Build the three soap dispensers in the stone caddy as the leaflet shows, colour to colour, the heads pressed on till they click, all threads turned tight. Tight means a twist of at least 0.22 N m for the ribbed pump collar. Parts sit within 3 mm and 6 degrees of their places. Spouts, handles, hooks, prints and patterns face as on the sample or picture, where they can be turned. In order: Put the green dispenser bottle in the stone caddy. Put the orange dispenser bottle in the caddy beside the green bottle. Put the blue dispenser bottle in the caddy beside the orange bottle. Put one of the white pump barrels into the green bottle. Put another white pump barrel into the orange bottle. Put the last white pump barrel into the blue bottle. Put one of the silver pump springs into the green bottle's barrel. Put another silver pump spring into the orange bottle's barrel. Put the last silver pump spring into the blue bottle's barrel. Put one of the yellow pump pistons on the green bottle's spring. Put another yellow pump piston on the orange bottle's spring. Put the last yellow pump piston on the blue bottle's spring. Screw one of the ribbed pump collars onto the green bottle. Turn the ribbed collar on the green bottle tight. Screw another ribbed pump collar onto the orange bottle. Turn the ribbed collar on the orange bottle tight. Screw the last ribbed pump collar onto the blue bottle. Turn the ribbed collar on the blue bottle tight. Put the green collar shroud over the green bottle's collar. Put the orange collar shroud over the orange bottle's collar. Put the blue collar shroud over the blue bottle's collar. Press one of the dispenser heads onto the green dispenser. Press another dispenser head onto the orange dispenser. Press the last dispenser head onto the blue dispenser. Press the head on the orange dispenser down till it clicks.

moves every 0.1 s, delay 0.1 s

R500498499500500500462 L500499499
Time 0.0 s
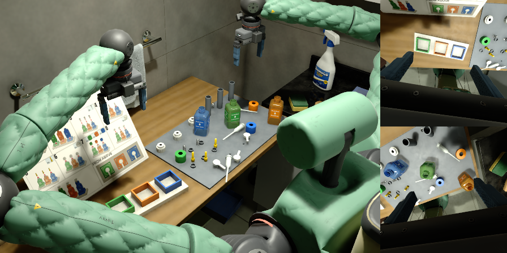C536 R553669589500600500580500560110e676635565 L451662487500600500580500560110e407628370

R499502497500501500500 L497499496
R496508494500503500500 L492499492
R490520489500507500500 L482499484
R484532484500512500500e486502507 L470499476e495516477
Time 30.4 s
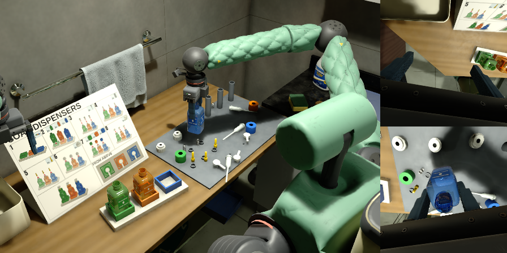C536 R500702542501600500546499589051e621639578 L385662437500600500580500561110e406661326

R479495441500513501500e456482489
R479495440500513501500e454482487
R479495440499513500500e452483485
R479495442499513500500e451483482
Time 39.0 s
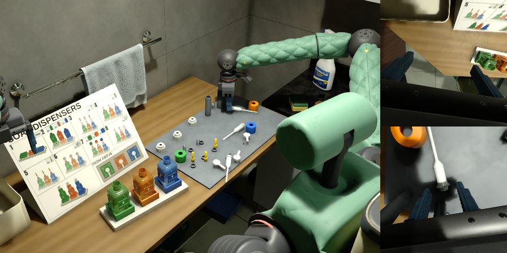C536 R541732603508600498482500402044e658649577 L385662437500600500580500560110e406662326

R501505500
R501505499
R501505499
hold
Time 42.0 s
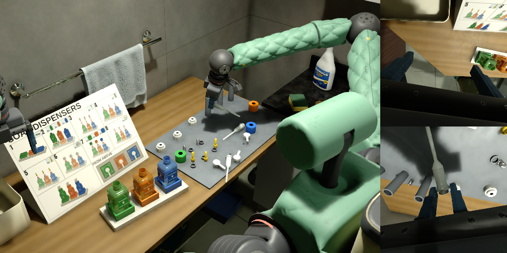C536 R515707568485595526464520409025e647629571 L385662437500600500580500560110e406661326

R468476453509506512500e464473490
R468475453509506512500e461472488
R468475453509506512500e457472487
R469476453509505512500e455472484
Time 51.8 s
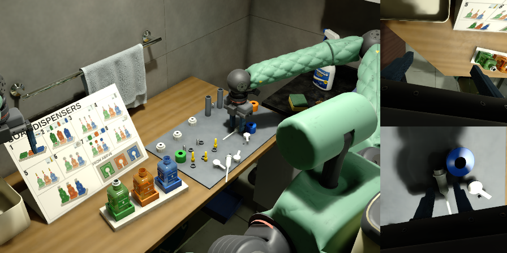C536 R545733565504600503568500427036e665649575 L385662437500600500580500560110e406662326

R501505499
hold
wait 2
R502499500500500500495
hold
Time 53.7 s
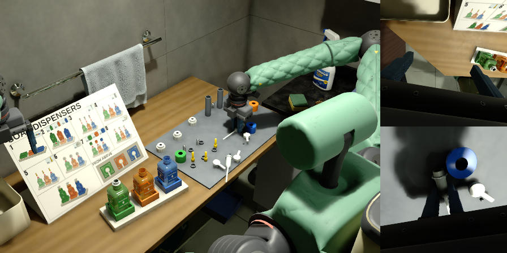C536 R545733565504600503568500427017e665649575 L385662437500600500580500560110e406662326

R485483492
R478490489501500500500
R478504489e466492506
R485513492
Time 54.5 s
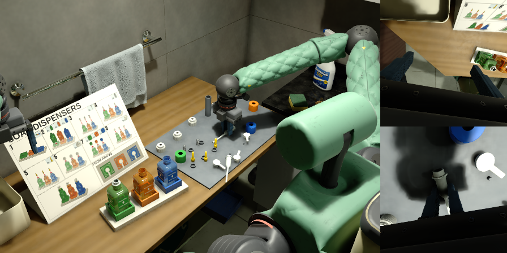C536 R534734560504600504568500426017e653645577 L385661438500600500580500560110e406661326

hold
hold
R502499500500500500527
R502499500
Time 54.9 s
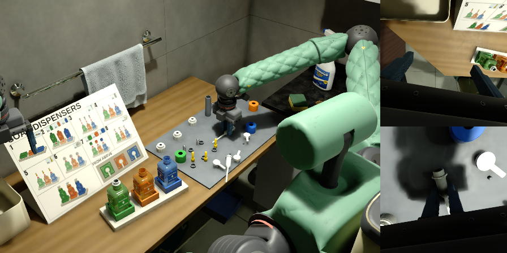C536 R534734560505600504568500426017e652645577 L385662437500600500580500561110e406662326

hold
hold
hold
hold
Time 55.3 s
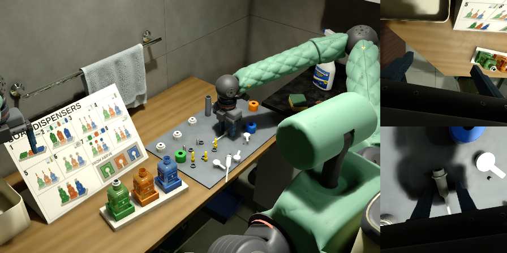C536 R534734560505600504568500426044e652645577 L385662437500600500580500560110e406662326

R501495500
R501490500
R504482502498500503500
R509473507494500507500
R514474511490500510500e539516495
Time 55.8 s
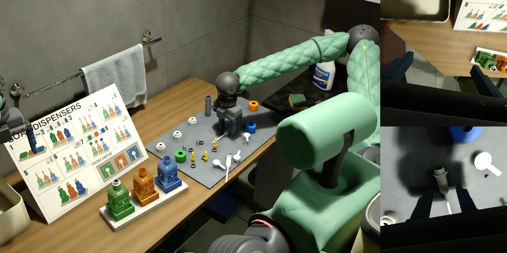C536 R535729561502600502568500426044e659646576 L385662437500600500580500560110e406662326

R517484514488500513500e543524494
R514496511490500511500e533524496
R508504505494500506500e514515499
R501506501
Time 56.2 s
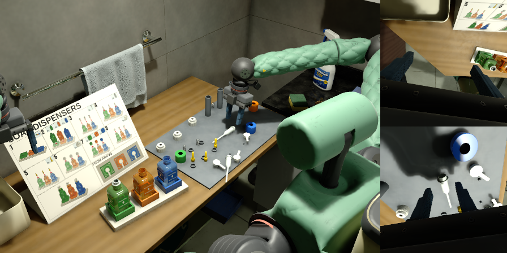C536 R541724566486598487568500426044e674654573 L385661437500600500580500561110e406661326

hold
hold
hold
hold
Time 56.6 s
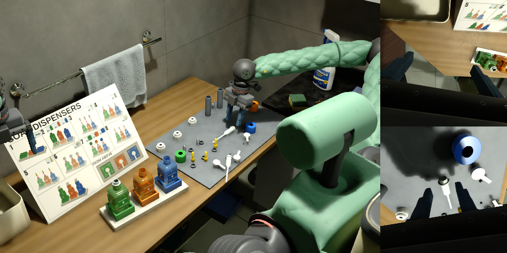C536 R540725566486598487568500426044e674655573 L385662437500600500580500561110e406662326

hold
R503504500
R504509500
R503514500
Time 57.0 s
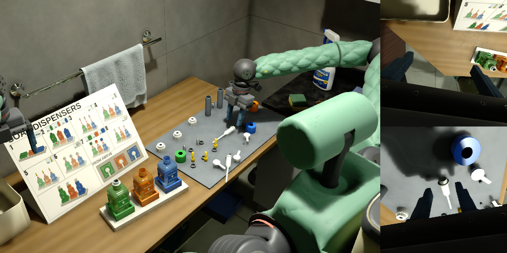C536 R541727566486598487568500426044e675656573 L385662437500600500580500560110e406662326

R502518500
R501517500
R501513500e494502503
R502507500
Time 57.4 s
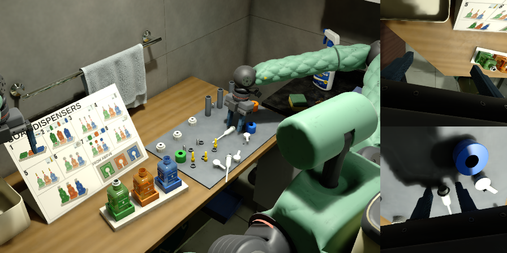C536 R541734566486598486568500426044e674658574 L385662437500600500580500561110e406662326

hold
hold
hold
R501499500500500500495
hold
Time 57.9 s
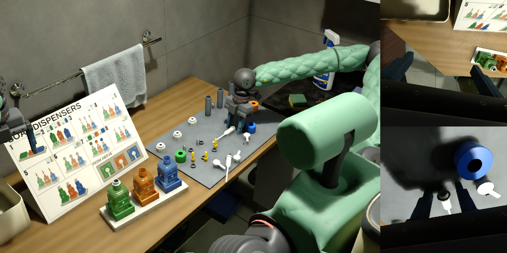C536 R541735566486598487568500426044e674658574 L385662437500600500580500560110e406662326

hold
R501498499500500500495
hold
R501499500500500500495
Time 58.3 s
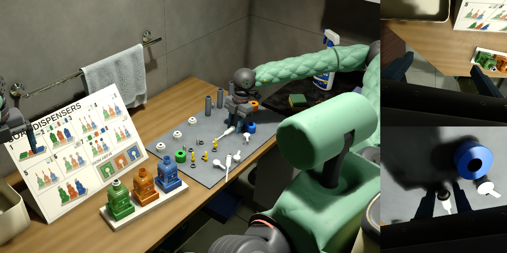C536 R541735566486598486568500426034e674658574 L385662437500600500580500560110e406662326

hold
R501499500500500501495
hold
R502499499500500500495
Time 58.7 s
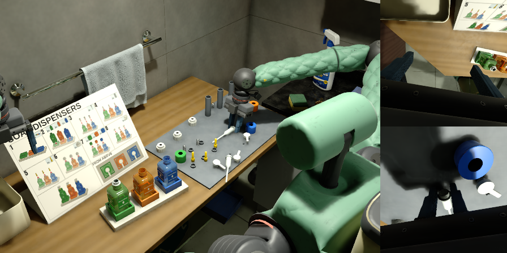C536 R541735566485598486568500426025e674658574 L385662437500600500580500560110e406662326

hold
R501499500
R501498500
R501492500
R501483500
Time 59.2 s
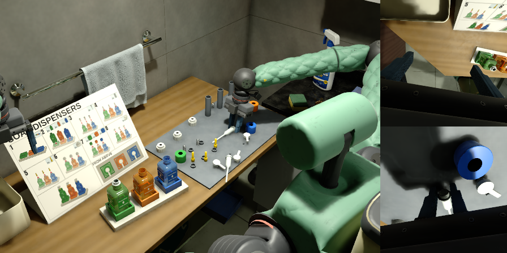C536 R541735566486598486568500426025e674658574 L385662437500600500580500560110e406662326

R500468499
R499454497501499501500e498484496
R495444493503497502500e496477495
R491440488505495503500e491474495
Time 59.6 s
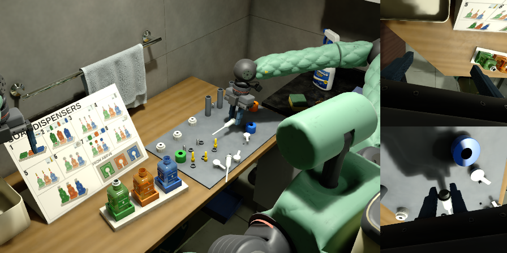C536 R541720566485598488569501427025e675652572 L385662437500600500580500560110e406662326

R483441480509492505500
R477447474512489506500
R471456467515486507500e472469498
R466464462518484507500e466465497
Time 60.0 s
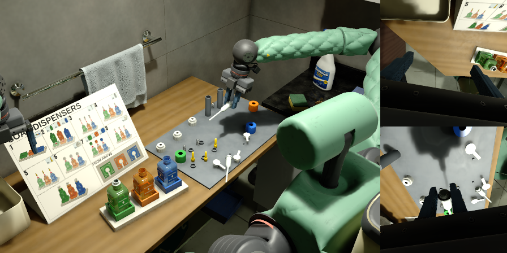C536 R532696556479598500577517438025e668639570 L385662437500600500580500561110e406661326

R463473458520483507500e459466497
R461479456521482507500e454466496
R461482456522482506500e448463492
R461483455523482505500e443461488
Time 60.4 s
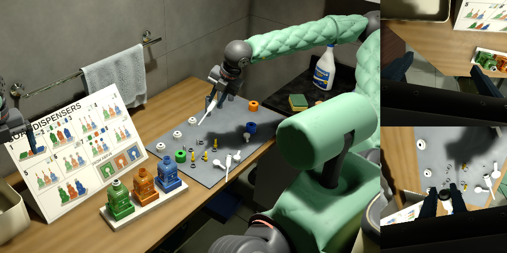C536 R515685538467592522587539469025e649622567 L385662437500600500580500561110e406661326

R461483455524483503500e439460483
R460481454525483502500e434458477
R461482455525485501500e435458471
R462481455526486500500e433459464
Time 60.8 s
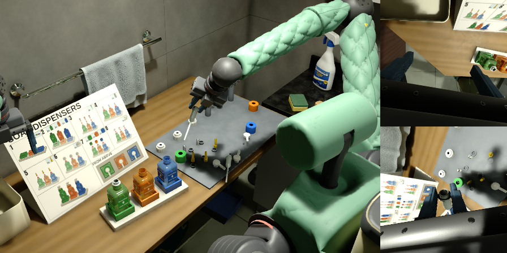C536 R497678519456579543589546507025e624604557 L385662437500600500580500560110e406661326

R462481455526486499500e432461457
R461480454527487499500e433462450
R461480454527488498500e434464442
R462480453528490496500e436468436
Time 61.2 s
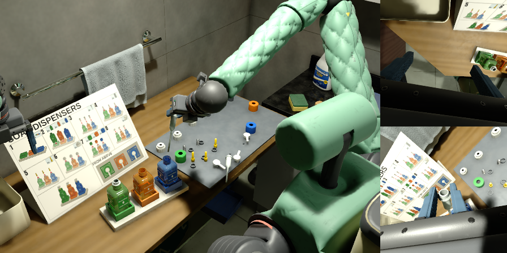C536 R478670497446556563584531544025e597586535 L385662437500600500580500560110e406661326

R463481454527491496500e440474432
R465486456526492496500e444480431
R472497465521495496500
R480507475516497497500
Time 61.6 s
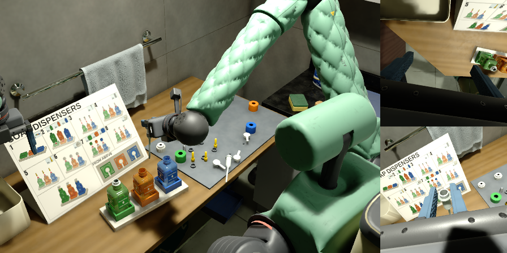C536 R463665480442536573580508560025e575576507 L385662437500600500580500560110e406661326

R491511488509498499500
R499510497
R502506500
hold
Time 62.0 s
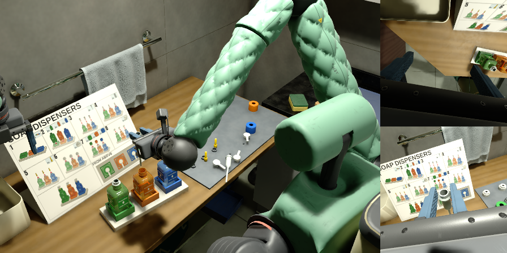C536 R459670476441529575579500562025e567577501 L385662438500600500580500560110e406661327

hold
hold
R502506500
R502514501499500500500
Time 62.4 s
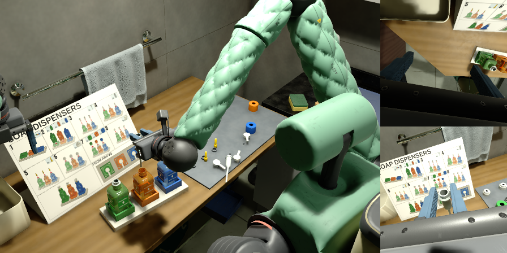C536 R459670475441529575579500562025e567577500 L385662437500600500580500561110e406661326

R502522501
R502528500
R502530499
R502529499e474514494
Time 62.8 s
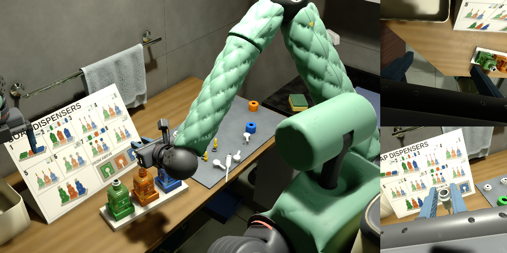C536 R459681476441529575579500562025e559581501 L385662437500600500580500560110e406661326

R502528500
R502525500
R502520500
R502516500
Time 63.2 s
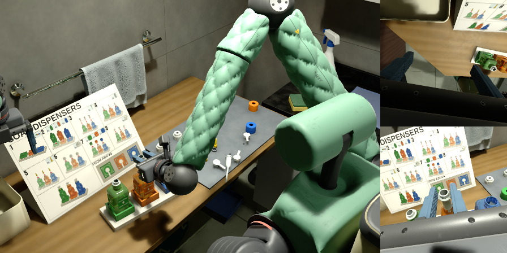C536 R459693476441529575579500562025e551586499 L385662437500600500580500560110e406661326

R501514500
R501513499
R502511499
R502509500
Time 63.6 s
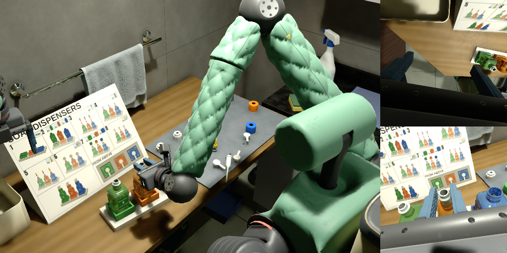C536 R459699476441529575579500562025e546589498 L385662437500600500580500560110e406661326

hold
R501500500
hold
hold
R502499500500500500516
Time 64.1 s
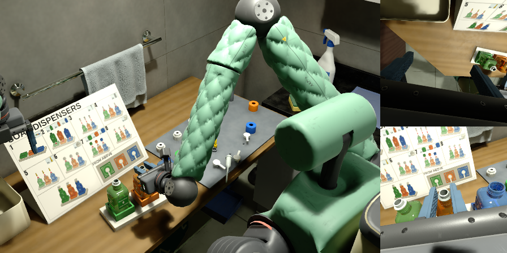C536 R459701476441529575579500562025e545590498 L385662437500600500580500560110e406661326

hold
hold
hold
hold
hold
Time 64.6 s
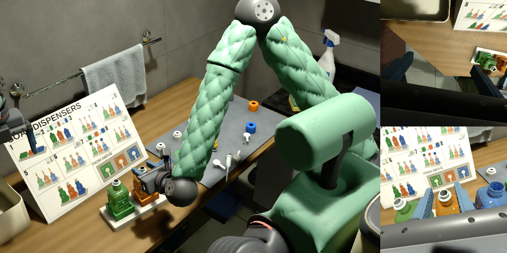C536 R459701476441529575579500562041e545590498 L385662437500600500580500561110e406661326

R501495500
R501489500
R507482503497501500500
R517475508491502499500
R529479516484504498500e542494544
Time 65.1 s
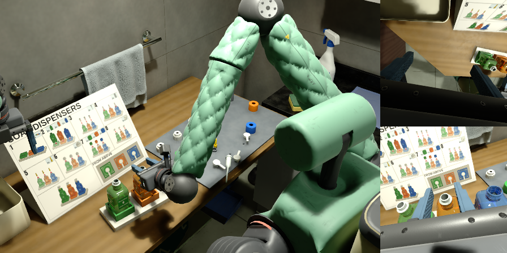C536 R462695477442534574579503561041e553587504 L385662437500600500580500560110e406661327

R541492524477506497500e551498553
R548505528474508496500e553506558
R551513529472510495500e554517564
R551518528472511494500e553526565
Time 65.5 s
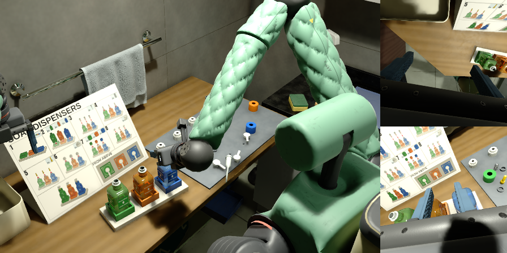C536 R479694487451559564585517550041e579588529 L385661438500600500580500560110e406661326

R552519527473513493500e554532562
R554519527473514492500e557536558
R553518527475515491500e557538551
R553518527476516489500e557539545
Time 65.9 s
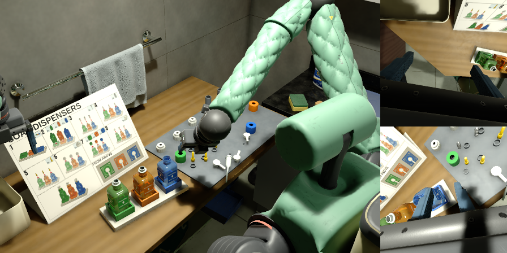C536 R501703499468585543594523524041e605601553 L385662437500600500580500561110e406661326

R553518527477517488500e557541540
R551521526478516488500e552541533
R547525523481515488500e544540528
R538528518486512490500e529535521
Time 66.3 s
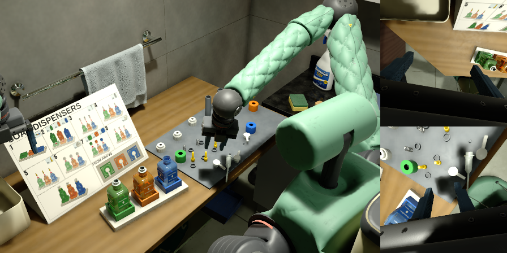C536 R522712510490598517599511495041e629618567 L385661437500600500580500561110e406661326

R525530512491508493500e513528516
R513526506495504496500e500519510
R506518502498502498500e493513506
R502509500
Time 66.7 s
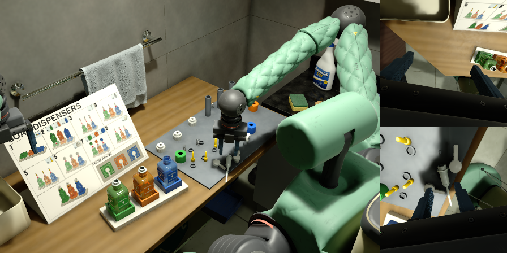C536 R532724514501600504599500484041e634627572 L385662437500600500580500561110e406662326

hold
R502500500
hold
hold
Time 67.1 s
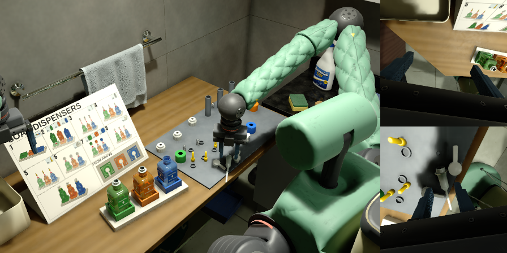C536 R532726514501600505599500484041e633627572 L385661437500600500580500560110e406661326

R501500499500500500495
R501502499
R501504498
R501504498501500500495
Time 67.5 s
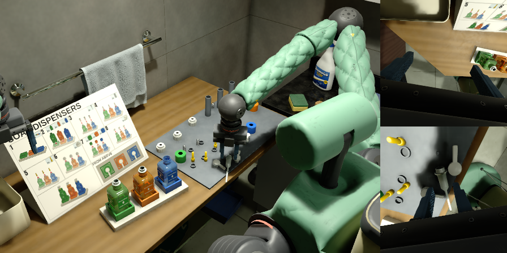C536 R532727514501600505599500484036e632628572 L385662437500600500580500560110e406661326

R502504499
R502505499
R502505500
R501505500
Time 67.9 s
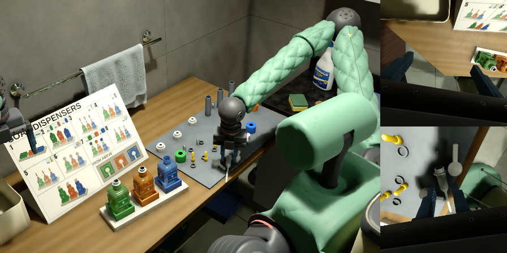C536 R532729513501600506599500484031e631628573 L385662437500600500580500561110e406661326

R501505500
R501505499500500500497
R501504499
R501504500
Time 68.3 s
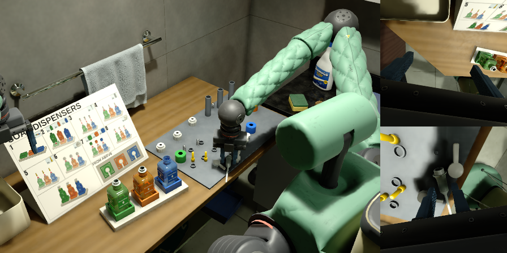C536 R532732513501600505599500484031e630630574 L385662437500600500580500560110e406661326

R501504500e495502502
R501505500e493502501
R501505500
R502504500
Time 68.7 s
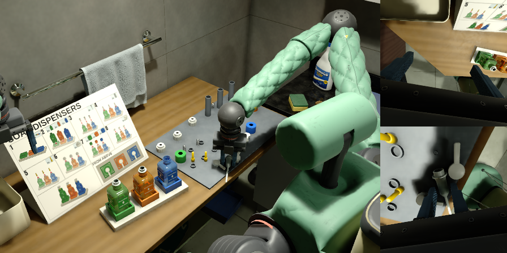C536 R532734514501600505599500484028e629630574 L385662437500600500580500560110e406661326

hold
hold
R501498499500500500495
hold
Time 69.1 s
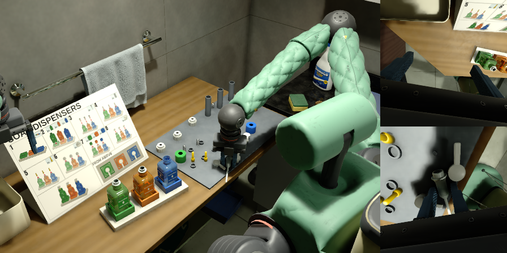C536 R532735514501600505599500484028e628630574 L385662437500600500580500560110e406661326

R501499500500500500495
hold
R501499500500500500495
hold
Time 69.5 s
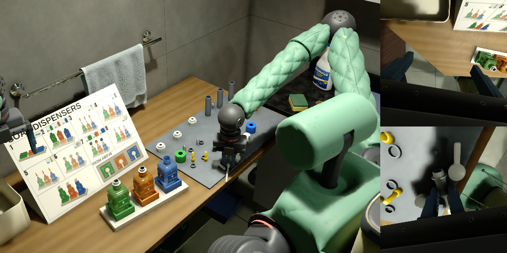C536 R532735514501600505599500484017e628630574 L385662437500600500580500561110e406661326

hold
R501495500
R501489500500500501495
R501479504500502501500
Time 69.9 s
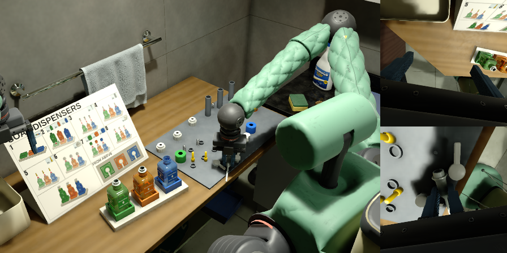C536 R532732514501600505599500483017e629630574 L385662437500600500580500560110e406661326

R502468511500504500500e517490494
R502468526499510500500e525493495
R502478543499518500500e529503499
R502496551499521500500e524512504
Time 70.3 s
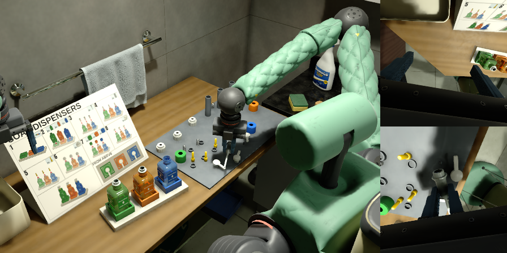C536 R532722524502600504595500469017e641628572 L385661437500600500580500560110e406661326

R502509552500521501500e516515505
R502520538500515500500e505515507
R501526522500509500500e496515508
R501525510501504500500e491512507
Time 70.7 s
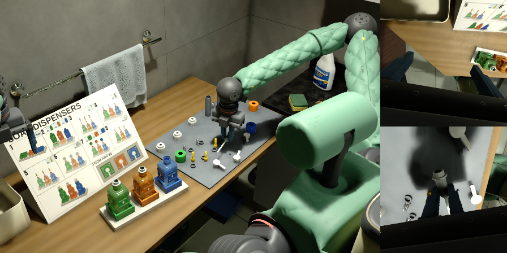C536 R532729541502600502585499448017e646634574 L385662438500600500580500561110e406661326

R501517503
R501508499
R501503499500500501500
hold
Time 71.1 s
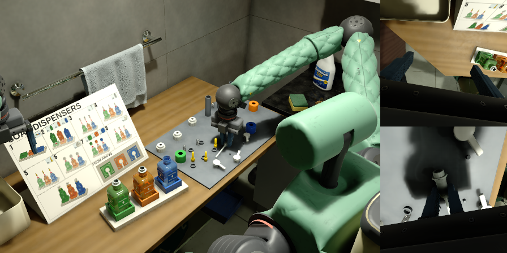C536 R532734542502600503585500447017e645636575 L385662437500600500580500560110e406661326

hold
R502498500500500500527
hold
R501499499
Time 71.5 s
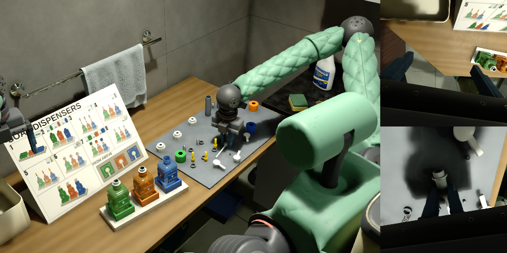C536 R532734542502600503585500447036e645636575 L385662437500600500580500560110e406661326

hold
R501499500
R501495500
R502490500
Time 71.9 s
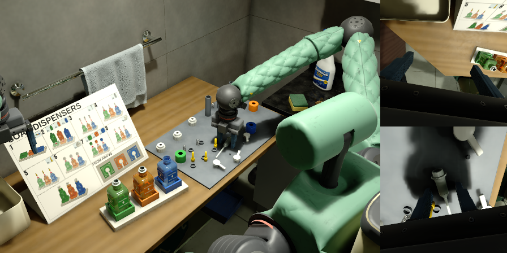C536 R532734542502600503585500447044e645636575 L385662437500600500580500561110e406661326

R504481504497500502500
R506472509493500505500e527507497
R510475513489500507500e537516498
R513484516486500509500e541527500
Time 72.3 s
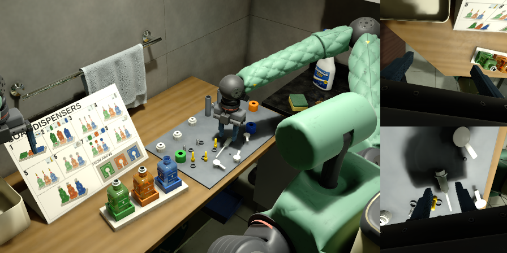C536 R534724545496600494585500447044e657639573 L385662437500600500580500560110e406662326

R510496514489500507500
R505504507494500503500
R500506501
R500503499
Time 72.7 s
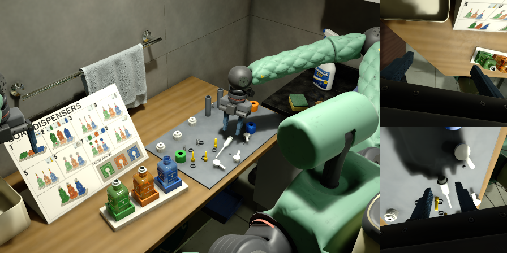C536 R536725549490598483585500447044e665646574 L385662437500600500580500561110e406662326

hold
hold
hold
hold
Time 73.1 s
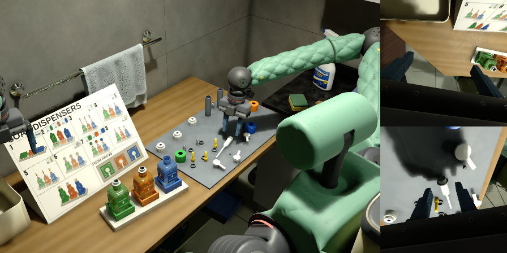C536 R537725549490598483585500447044e666646574 L385661437500600500580500560110e406661326

R501503501
R502508502500499501500
R502514502
R502518501
